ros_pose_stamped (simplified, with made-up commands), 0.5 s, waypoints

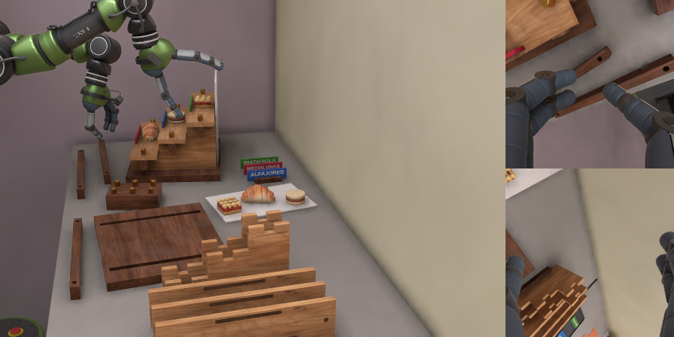R 691 -342 373, 74 -15 -65, 64 -13 76, 126, tips 0 -75 146, 12 74 147, -12 74 147. L 487 30 173, 12 26 -96, -67 -68 -27, 26, tips 0 22 145, 12 -21 147, -12 -21 147. Base. Camera 430 -1780 753, 25 90 -37, 96 -27 0
right_pose: {position: {x: 0.6911, y: -0.3420, z: 0.3733}, orientation: {x: 0.704, y: 0.576, z: 0.263, w: 0.323}}
right_gripper: {position: 0.1261}
right_thumb: {thumb_x: 0.0000, thumb_y: -0.0748, thumb_z: 0.1456}
right_index: {index_x: 0.0115, index_y: 0.0737, index_z: 0.1467}
right_middle: {middle_x: -0.0115, middle_y: 0.0737, middle_z: 0.1467}
left_pose: {position: {x: 0.4870, y: 0.0302, z: 0.1727}, orientation: {x: -0.918, y: 0.369, z: -0.008, w: 0.147}}
left_gripper: {position: 0.0255}
left_thumb: {thumb_x: 0.0000, thumb_y: 0.0216, thumb_z: 0.1454}
left_index: {index_x: 0.0115, index_y: -0.0211, index_z: 0.1466}
left_middle: {middle_x: -0.0115, middle_y: -0.0211, middle_z: 0.1466}
base: {forward: 0.0000, left: 0.0000, turn_left: 0.000}

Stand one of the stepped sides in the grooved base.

right_pose: {position: {x: 0.6930, y: -0.3441, z: 0.3717}, orientation: {x: 0.704, y: 0.575, z: 0.264, w: 0.322}}
right_index: {index_x: 0.0115, index_y: 0.0736, index_z: 0.1468}
right_middle: {middle_x: -0.0115, middle_y: 0.0736, middle_z: 0.1468}
left_pose: {position: {x: 0.4885, y: 0.0281, z: 0.1721}, orientation: {x: -0.918, y: 0.369, z: -0.008, w: 0.147}}
left_gripper: {position: 0.0259}
left_thumb: {thumb_x: 0.0000, thumb_y: 0.0218, thumb_z: 0.1455}
left_index: {index_x: 0.0115, index_y: -0.0214, index_z: 0.1467}
left_middle: {middle_x: -0.0115, middle_y: -0.0214, middle_z: 0.1467}
base: {forward: 0.0351, left: -0.0704, turn_left: -0.010}
